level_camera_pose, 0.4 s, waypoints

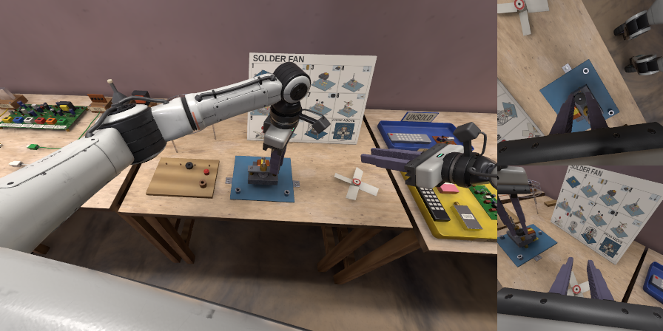R 340 424 375, -43 57 70, 85 0 53, 32. L 82 468 375, 0 100 0, -45 0 -89, 26. Base. Head 13 51. Camera 561, 0 78 63, 100 0 0
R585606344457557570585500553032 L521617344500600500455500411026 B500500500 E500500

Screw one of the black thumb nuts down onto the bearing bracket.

L521617344500600500438500421015 E499500
